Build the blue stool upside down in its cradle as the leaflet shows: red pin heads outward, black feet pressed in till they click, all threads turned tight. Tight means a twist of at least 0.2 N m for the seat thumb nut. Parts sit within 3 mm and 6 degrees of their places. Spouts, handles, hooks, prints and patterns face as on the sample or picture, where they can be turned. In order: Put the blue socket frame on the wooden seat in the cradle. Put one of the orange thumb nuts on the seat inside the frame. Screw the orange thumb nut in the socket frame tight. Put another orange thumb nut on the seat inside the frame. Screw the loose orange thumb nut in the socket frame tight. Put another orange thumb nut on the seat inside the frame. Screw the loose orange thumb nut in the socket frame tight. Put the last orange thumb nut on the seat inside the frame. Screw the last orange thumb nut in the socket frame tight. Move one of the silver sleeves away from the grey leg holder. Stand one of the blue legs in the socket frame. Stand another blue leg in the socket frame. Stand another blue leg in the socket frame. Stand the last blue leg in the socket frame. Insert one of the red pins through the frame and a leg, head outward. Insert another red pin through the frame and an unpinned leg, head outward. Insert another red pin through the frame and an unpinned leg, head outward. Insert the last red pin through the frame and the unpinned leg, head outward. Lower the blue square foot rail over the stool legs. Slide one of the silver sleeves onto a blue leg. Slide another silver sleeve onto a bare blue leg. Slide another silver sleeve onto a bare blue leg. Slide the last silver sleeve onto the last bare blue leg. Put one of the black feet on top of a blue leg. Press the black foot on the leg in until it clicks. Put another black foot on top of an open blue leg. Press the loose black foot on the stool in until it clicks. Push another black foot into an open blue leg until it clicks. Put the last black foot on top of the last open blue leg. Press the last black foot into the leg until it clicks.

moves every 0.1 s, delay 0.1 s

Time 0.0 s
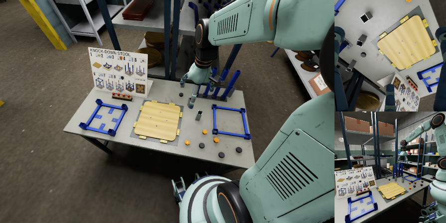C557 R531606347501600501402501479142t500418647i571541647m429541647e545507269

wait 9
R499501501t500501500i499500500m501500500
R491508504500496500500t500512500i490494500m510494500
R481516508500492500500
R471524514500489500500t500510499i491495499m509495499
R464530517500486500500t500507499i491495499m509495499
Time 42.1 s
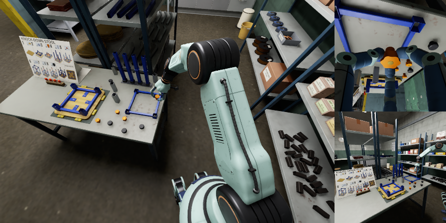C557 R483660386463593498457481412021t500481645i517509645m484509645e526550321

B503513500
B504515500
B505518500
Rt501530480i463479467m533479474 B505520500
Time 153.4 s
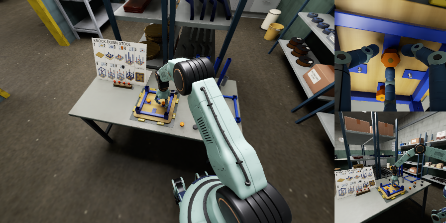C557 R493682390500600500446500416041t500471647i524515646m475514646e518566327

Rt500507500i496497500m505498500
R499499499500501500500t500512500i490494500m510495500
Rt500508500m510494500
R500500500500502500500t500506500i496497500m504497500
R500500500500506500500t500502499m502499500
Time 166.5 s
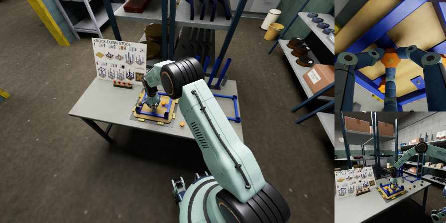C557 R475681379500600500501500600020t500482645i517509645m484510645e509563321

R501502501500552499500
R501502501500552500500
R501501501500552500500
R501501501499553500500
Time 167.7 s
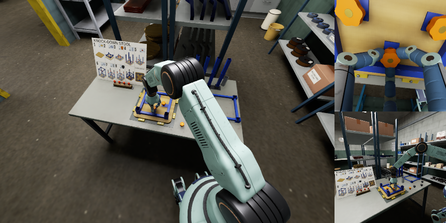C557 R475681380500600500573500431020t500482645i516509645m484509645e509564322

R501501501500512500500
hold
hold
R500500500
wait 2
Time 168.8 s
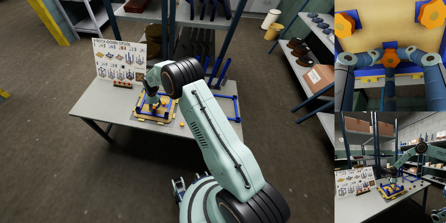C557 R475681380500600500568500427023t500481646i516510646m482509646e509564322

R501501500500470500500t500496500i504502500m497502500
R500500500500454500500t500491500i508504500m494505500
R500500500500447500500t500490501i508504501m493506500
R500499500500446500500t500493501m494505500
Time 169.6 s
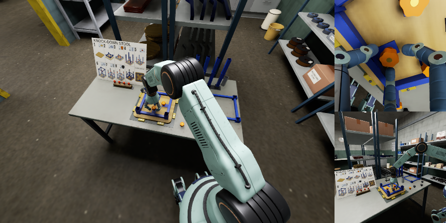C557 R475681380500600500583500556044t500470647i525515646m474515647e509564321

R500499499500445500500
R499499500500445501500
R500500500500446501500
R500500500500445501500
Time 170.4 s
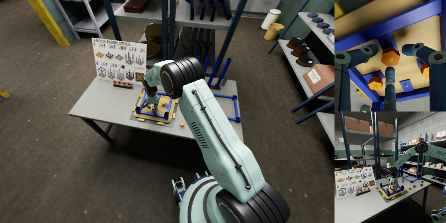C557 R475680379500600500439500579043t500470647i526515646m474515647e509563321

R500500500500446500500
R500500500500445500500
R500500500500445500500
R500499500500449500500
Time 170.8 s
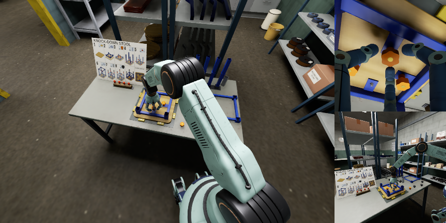C557 R475680379500600500400500509043t500470647i526515646m474515647e509563321

R502499497500469500500
R506499495500488501500
R514499498
R521499501
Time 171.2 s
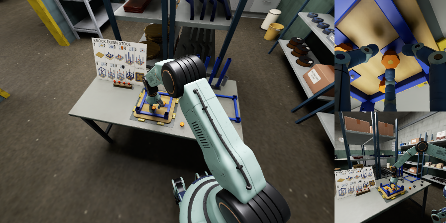C557 R478680379499600500402499481044t500470647i526515646m474516647e511561321

R522500494
R517500485
R506500478m504498499
R495500477500500499500
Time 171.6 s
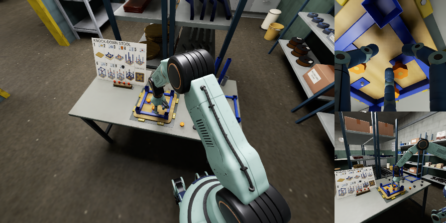C557 R485680373499600500402499481045t500470647i526515646m470513647e514555320

R484501483m506501499
R477501492
R476501505m500506501
R481501516m497507501
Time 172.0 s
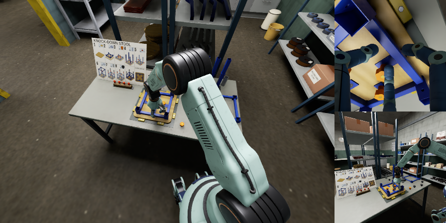C557 R477680370500600500402500481039t500470647i526515646m480512645e510556318

R492502522m495506502
R504501524m493504502
R515501517m493502502
R522501508m495500501
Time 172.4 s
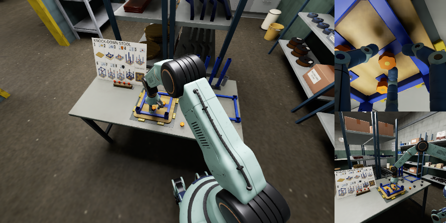C557 R478680378500600500402500481045t500470647i526515646m475521647e510561321

R523500495
R518500485m500496500
R507500478m503493499
R495500476m506494499
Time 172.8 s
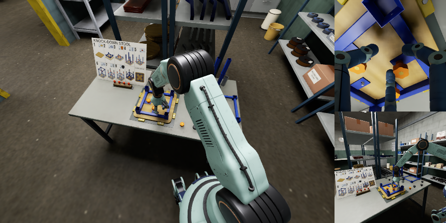C557 R485680373500600500402500481048t500470647i526515646m467516648e513556320

R484500482m508497498
R477501491m506500499
R475501504m502504500
R480501515m497507502
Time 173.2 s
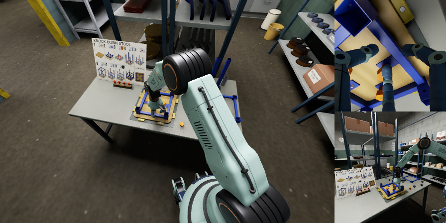C557 R478680370500600500402500481037t500470647i526515646m481507643e510556318

R491502522m493510504
R503502524m489508505
R515502519m487506505
R522501509m490503503
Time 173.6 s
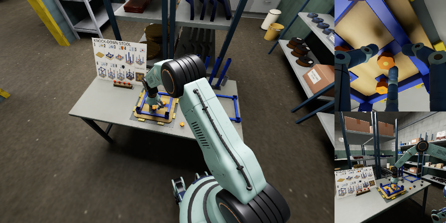C557 R478680378500600500402500481045t500470647i526515646m476521647e511561321

R522500495m495500501
R517500485m498497500
R506500478m503493499
R495500476m508493498
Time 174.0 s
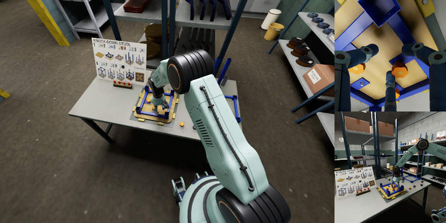C557 R485680374500600500402500481052t500470647i526515646m462518649e514556320

R484500481m512495497
R477501489m513499498
R479502497m508506500
R486502504m501509502
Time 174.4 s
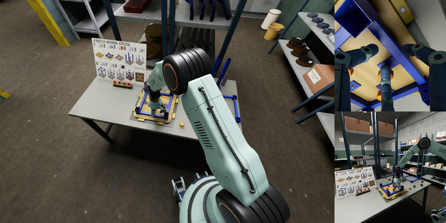C557 R479680369500600501402500482038t500470647i526515646m479505643e510555318

R491502507m497510503
R493501507m494511503
R493501508m491510504
R494501509m490507503
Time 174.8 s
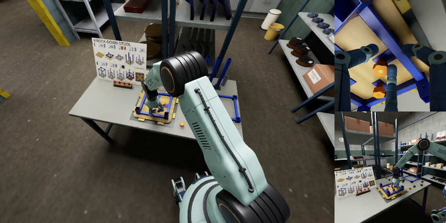C557 R476680372500600500402500481041t500470647i526515646m480517645e509558319

R499501515m492505503
R504501520m495500501
R502501516m499496500
R497503509m501494499
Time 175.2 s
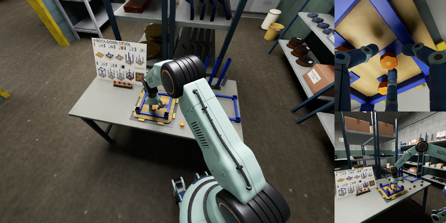C557 R476681378500600500402500481046t500470647i526515646m472519648e509562321

R496502504
hold
hold
hold
R500500500500479500500
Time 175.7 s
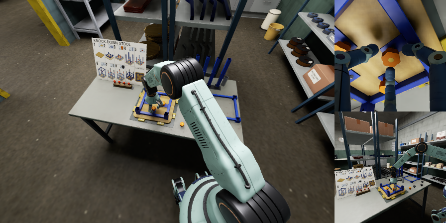C557 R475681379500600500402500481044t500470647i526515646m474515647e509564321

R500500500500458501500
R500500500500449501500
R500500500501452500500
R500500500501470500500
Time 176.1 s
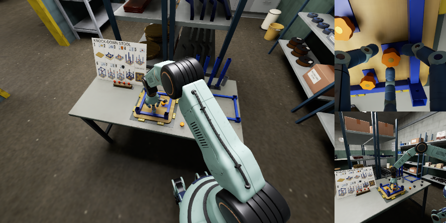C557 R475681379500600500435500424044t500470647i526515646m474515647e509564321

R500500500500489500500
hold
hold
Rt500507500i495497500m506497500
R499500500500501500500t500513500i490494500m511494500
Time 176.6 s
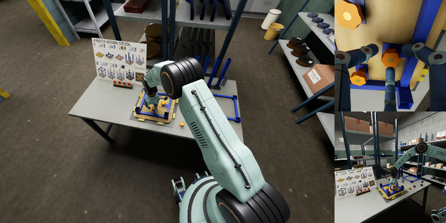C557 R475681379500600500443500418044t500470647i526515646m474515647e509564321

Ri490494500m511494500
R500500500500502500500t500505498i494497498m506496497
R500500500500506500500t500513493i484491491m516490490
R500500500500513500500t500520489i476486484m524486484
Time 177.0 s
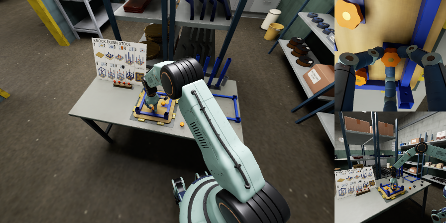C557 R475681379500600500440500420024t500480647i518510646m482510647e509564321

R500499500500529500500t500521488i474485483m525485483
R500499500500545500500t500524486i471483479m529483479
R500499500500552500500t500525485i469483477m530482478
R500499500500554500500t500528483i466481473m533480474
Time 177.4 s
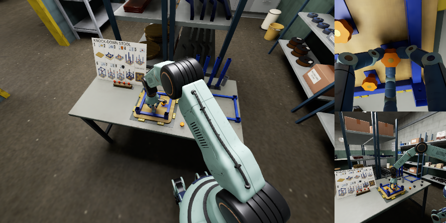C557 R475682379500600500409500459021t500482645i517509645m484510645e509564321

R500499500500554499500
R500499500500555499500m532480474
R499499500500554500500t500527483
R499499500500554500500
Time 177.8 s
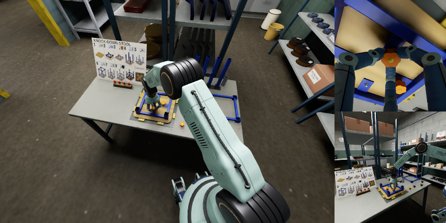C557 R475682379501600500407500537021t500482645i517509645m485510645e509564321

R500499500500555500500
R500499501500554500500i467482474m531481475
R500499501500554500500
R500499501500553500500
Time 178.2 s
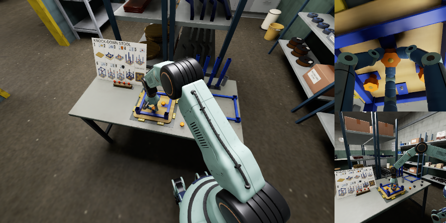C557 R475682379500600500463500593021t500482645i517509645m484509645e509564321

R500499501500553500500
R500499501500554500500
R500499501500555499500
R500499501500554499500
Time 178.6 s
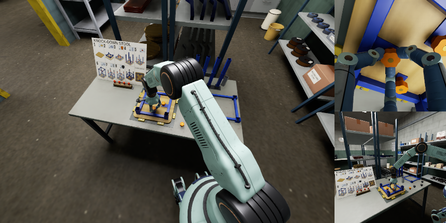C557 R475682379500600500542500591021t500482645i517509645m484509645e509564321

R500499501500554500500
R500499501500554500500
R500499500500554500500t500523487i471485480m526483481
R500499500500555499500t500521489i473487483m523483484
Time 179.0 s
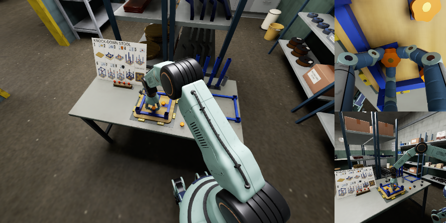C557 R475682379500600500594500533021t500482645i518508645m485511645e509564321

R500499501500554499500t500523487i468487479m524479481
R500499501500555500500t500526484i463488474m525476478
R501499501500554500500t500527483i460489472m523474477
R501499502500551500500t501526484i459492474m520472479
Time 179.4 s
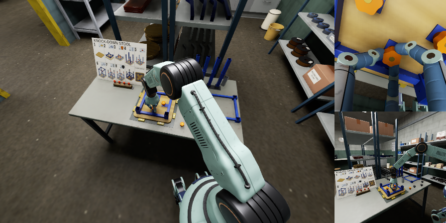C557 R475682379500600500589500455022t500483645i523502645m492515644e509564321

R501499502500533500500t501526484i457495474m517470480
R500500500500500500500t501525485i456498474m514467480
Rt501525485i454499474m512465480
Rt502525485i454500473m512465479
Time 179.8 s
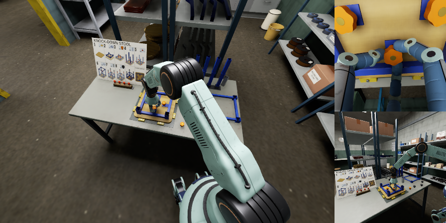C557 R474682379500600501574501433022t500483645i524501645m495516644e508564321

Rt502525485i454499473m513464479
Rt502525485i453500472m512463478
Rt502524486i454499473m513464478
Rt501512494i473496488m507481491
Rt500499500i500500501m501500500
R501500501t500498500i502501500m498501500
Rt500496500i503503500m496502500
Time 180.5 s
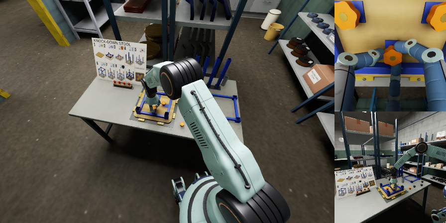C557 R474682379500600500575501433026t500482645i526501646m494517644e508564321

Rt500492500i505507500m488503501
Rt500490501i503511501m484501502
Ri498509501m484498502
Rt500497501m491496501
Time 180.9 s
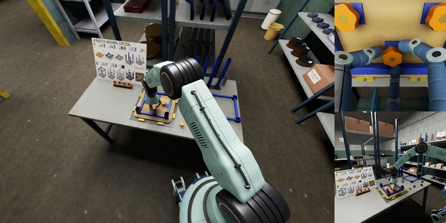C557 R475682379500600500574500433041t500473646i529510646m481519646e508564321

Ri497503500
Rm499498500
R500493500i499501500m500498500
R500483500
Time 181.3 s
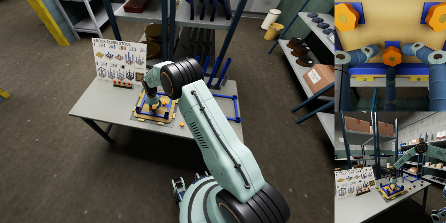C557 R475682379500600500574500433042t500471647i526514646m475515646e509563321

R506474497500497500500
R516468492500492500500m500500501
R527470487500489500500
R537479482500487500500
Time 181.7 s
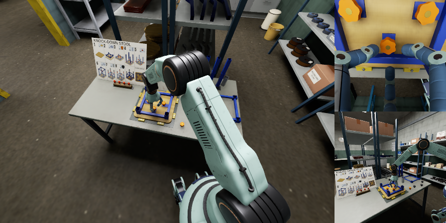C557 R479670377499600501579501439042t500471647i525514646m475514647e514551317

R542487478499487500500
R544491477499487499500
R543496476500487499500
R543500475500486500500
